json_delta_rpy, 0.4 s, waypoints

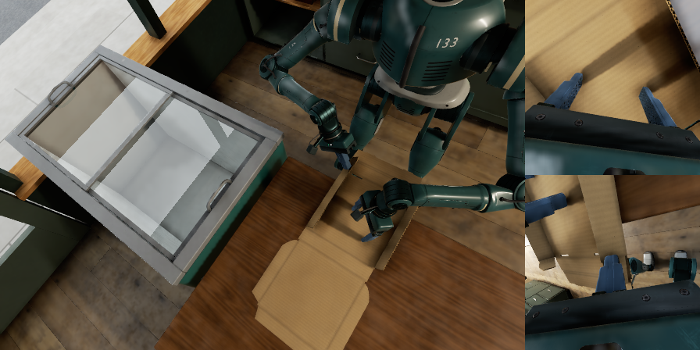R 339 -57 853, 17 50 -85, 2 -86 -51, 0. L 485 74 837, 26 -26 -93, -71 -70 0, 90. Base. Camera 772 148 1800, -24 -40 -88, -57 80 -20

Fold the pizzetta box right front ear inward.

{"right": {"position": {"x": -10.0, "y": -40.6, "z": -5.3}, "rotation": {"roll": -5.8, "pitch": 2.3, "yaw": 0.8}}, "left": {"position": {"x": -0.9, "y": -0.9, "z": -14.2}, "rotation": {"roll": 0.5, "pitch": 0.7, "yaw": 0.4}}, "base": {"forward": -0.4, "left": 0.0, "turn_left": 0.0}}
